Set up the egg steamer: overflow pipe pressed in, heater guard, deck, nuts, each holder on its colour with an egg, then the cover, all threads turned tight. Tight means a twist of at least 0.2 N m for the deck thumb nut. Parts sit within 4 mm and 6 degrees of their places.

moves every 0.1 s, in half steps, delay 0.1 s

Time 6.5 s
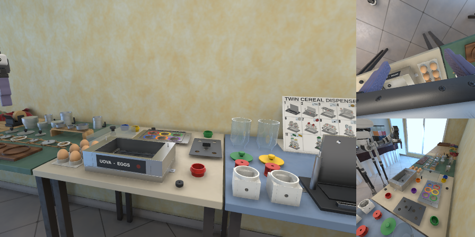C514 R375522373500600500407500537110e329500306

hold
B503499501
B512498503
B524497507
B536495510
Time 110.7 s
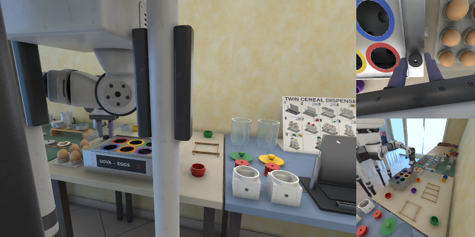C514 R424569439500600500401500484035e378503361

R500500500500390500500
R500500500500392500500e500498500
R500500500500392500500
R500500500500390500500
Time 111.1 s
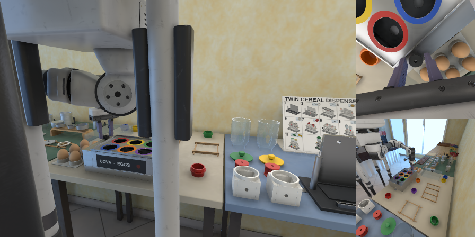C514 R424569439500600500445500417035e378501361

R500500500500390500500
R500500500500390500500
R500500500500390500500
R500500500500392500500
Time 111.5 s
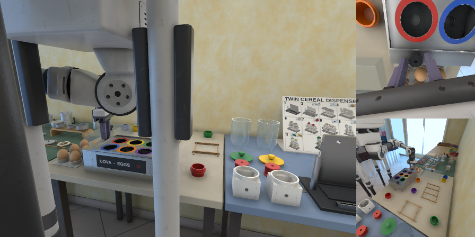C514 R424569439500600500525500403035e379499362

R500500500500392500500e501498502
R500500500500390500500
R500500500500390500500
R500500500500390500500
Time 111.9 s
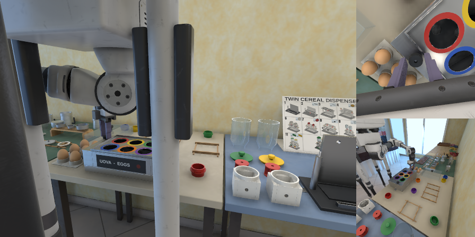C514 R424569439500600500588500453035e379497362

R500500500500390500500
R500500500500392500500
R500500500500392500500
R500500500498390501500
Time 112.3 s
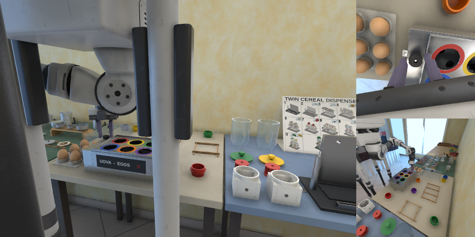C514 R424569439501600500595499532035e380494362

R500500500498390501500e502490504
R500500500501390502500
R500500500501390502500
R500500500500392500500
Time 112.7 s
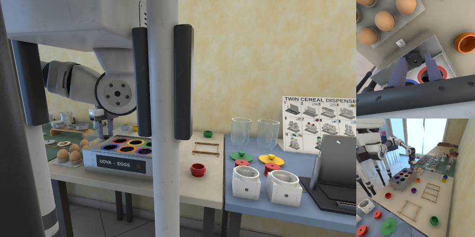C514 R424569439500600500540500592035e380491362

R500500500500392500500
R500500500500390500500e503488501
R500500500500390500500
R500500500500416500500
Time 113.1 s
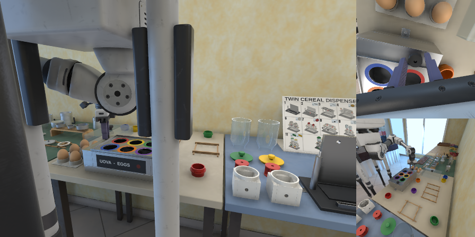C514 R424569439500600500459500591035e381487363

R500500500500460500500
hold
hold
R500500500500500500465
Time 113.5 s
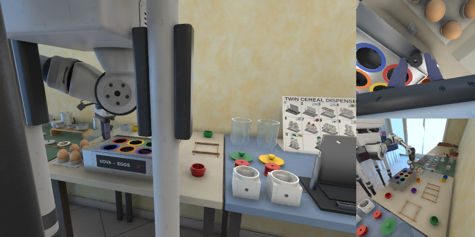C514 R424569439500600500436500576035e381486363

hold
hold
hold
R500500500500508500500
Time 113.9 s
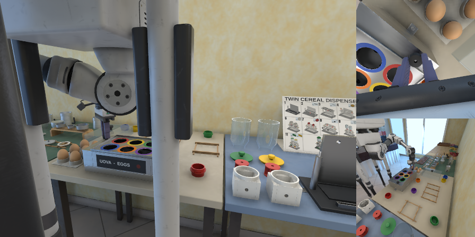C514 R424569439500600500435500576025e381486363

R500500500500546500500
R500500500500588500500
R500500500500606500500
R500500500500608500500e495522498
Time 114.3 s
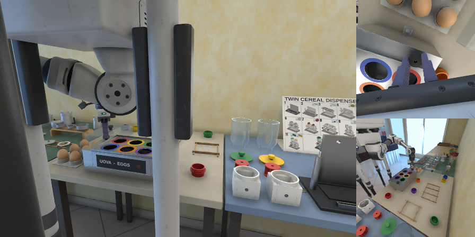C514 R424569439500600500485500599024e381488363

R500500500500608500500
R500500500500610500500
R500500500500610500500
R500500500499610498500
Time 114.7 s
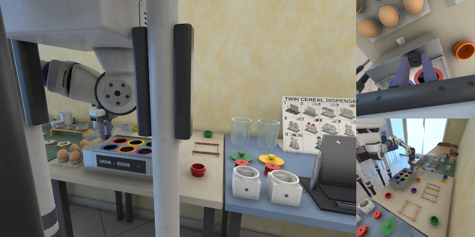C514 R424569439500600500562500578024e380492362

R500500500499610498500
R500500500500610500500e496518497
R500500500500610500500
R500500500500608500500
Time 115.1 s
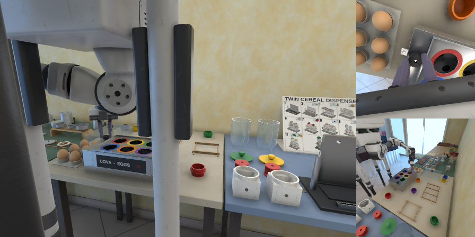C514 R424569439500600500600500507024e379495362

R500500500500608500500
R500500500500610500500
R500500500499610498500
R500500500499610498500
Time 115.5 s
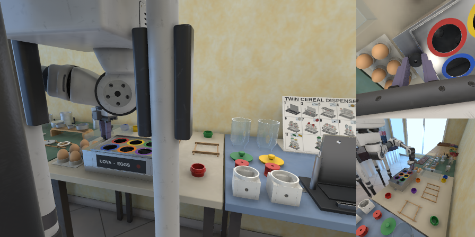C514 R424569439500600500573500432024e379497362

R500500500499610498500
R500500500499610498500e497518499
R500500500499610498500
R500500500499608498500
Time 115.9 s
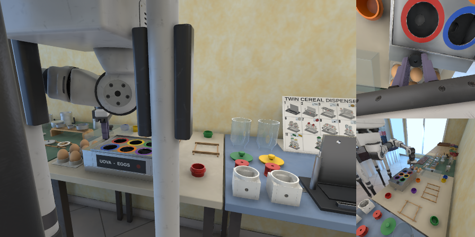C514 R424569439500600500499500400024e379500361

R500500500499608498500
R500500500499610498500
R500500500500610500500
R500500500500610500500
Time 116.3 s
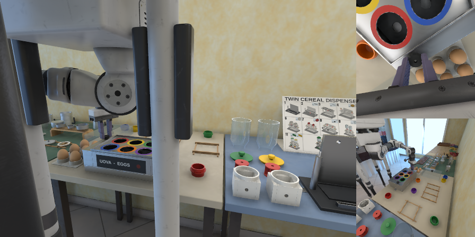C514 R424569439500600500426500433024e378502361

R500500500500610500500
R500500500500610500500e499514503
R500500500500610500500
R500500500500602500500
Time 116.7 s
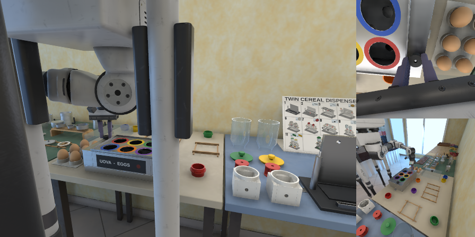C514 R424569439500600500400500510024e378504361

R500500500500562500500
R500500500500522500500
hold
hold
